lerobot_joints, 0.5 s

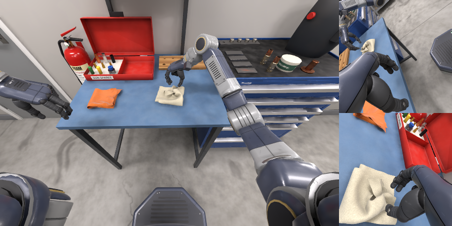R joints 7 70 -36 55 60 -85 -34, 630 -26 922, 0 0 -100, 46 89 0, 36, tips 15 22 124, 24 72 125, 7 72 125, -10 40 66, -21 39 59. L joints 86 91 -69 83 127 -105 -76, 363 392 1000, 0 0 -100, -8 100 0, 65, tips 15 -7 124, 24 -86 125, 7 -87 125, -10 -41 66, -21 -39 59. Torso joints 485. Base. Head 0 52. Camera 109 2 1339, 61 0 -79, 0 -100 0
{"right_j1.pos": 7.4, "right_j2.pos": 70.0, "right_j3.pos": -36.0, "right_j4.pos": 55.0, "right_j5.pos": 59.5, "right_j6.pos": -84.7, "right_j7.pos": -34.3, "right_grip.pos": 37, "right_thumb_x.pos": 14.8, "right_thumb_y.pos": 21.7, "right_thumb_z.pos": 124.1, "right_index_x.pos": 23.8, "right_index_y.pos": 72.2, "right_index_z.pos": 125.4, "right_middle_x.pos": 6.7, "right_middle_y.pos": 72.2, "right_middle_z.pos": 125.2, "right_ring_x.pos": -10.0, "right_ring_y.pos": 40.3, "right_ring_z.pos": 65.8, "right_little_x.pos": -21.4, "right_little_y.pos": 38.7, "right_little_z.pos": 59.2, "left_j1.pos": 85.7, "left_j2.pos": 90.8, "left_j3.pos": -69.3, "left_j4.pos": 82.9, "left_j5.pos": 126.8, "left_j6.pos": -105.1, "left_j7.pos": -76.0, "left_grip.pos": 68, "left_thumb_x.pos": 14.8, "left_thumb_y.pos": -6.6, "left_thumb_z.pos": 124.3, "left_index_x.pos": 23.5, "left_index_y.pos": -86.3, "left_index_z.pos": 125.5, "left_middle_x.pos": 6.7, "left_middle_y.pos": -87.0, "left_middle_z.pos": 125.0, "left_ring_x.pos": -9.7, "left_ring_y.pos": -40.5, "left_ring_z.pos": 66.3, "left_little_x.pos": -21.2, "left_little_y.pos": -38.8, "left_little_z.pos": 59.4, "t1.pos": 485.0, "forward.pos": 0.0, "left.pos": 0.0, "turn_left.pos": 0.0, "pan.pos": 0.0, "tilt.pos": 51.9}

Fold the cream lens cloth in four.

{"right_j1.pos": 9.7, "right_j2.pos": 64.3, "right_j3.pos": -39.9, "right_j4.pos": 70.7, "right_j5.pos": 47.7, "right_j6.pos": -83.1, "right_j7.pos": -8.4, "right_grip.pos": 37, "right_thumb_x.pos": 15.0, "right_thumb_y.pos": 21.4, "right_thumb_z.pos": 124.2, "right_index_x.pos": 23.7, "right_index_y.pos": 72.3, "right_index_z.pos": 125.4, "right_middle_x.pos": 6.7, "right_middle_y.pos": 72.3, "right_middle_z.pos": 125.1, "right_ring_x.pos": -10.0, "right_ring_y.pos": 40.4, "right_ring_z.pos": 65.9, "right_little_x.pos": -21.2, "right_little_y.pos": 38.7, "right_little_z.pos": 59.2, "left_j1.pos": 85.8, "left_j2.pos": 90.7, "left_j3.pos": -69.4, "left_j4.pos": 82.9, "left_j5.pos": 126.7, "left_j6.pos": -105.1, "left_j7.pos": -76.0, "left_grip.pos": 67, "left_thumb_x.pos": 15.0, "left_thumb_y.pos": -7.4, "left_thumb_z.pos": 125.0, "left_index_x.pos": 23.5, "left_index_y.pos": -86.0, "left_index_z.pos": 125.5, "left_middle_x.pos": 6.6, "left_middle_y.pos": -86.2, "left_middle_z.pos": 125.7, "left_ring_x.pos": -9.7, "left_ring_y.pos": -40.6, "left_ring_z.pos": 66.4, "left_little_x.pos": -20.9, "left_little_y.pos": -38.7, "left_little_z.pos": 59.3, "t1.pos": 485.8, "forward.pos": 0.0, "left.pos": 0.0, "turn_left.pos": 0.0, "pan.pos": -0.1, "tilt.pos": 51.9}
